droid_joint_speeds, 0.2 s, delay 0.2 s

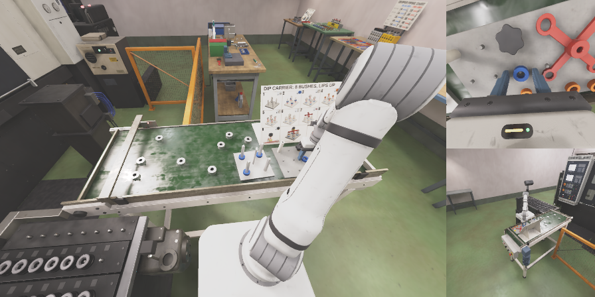R joints 41 22 115 0 43 -33, 412 -305 25, 0 0 -100, -13 -99 0, 46. Torso joints 517. Base. Head -6 48. Camera 2 142 597, 66 -7 -74, -10 -100 0

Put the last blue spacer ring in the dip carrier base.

[0.01, 0.00, 0.00, 0.00, 0.00, -0.01, 1.00, 0.000, 0.000, 0.000, 0.00, 0.00, 0.00]
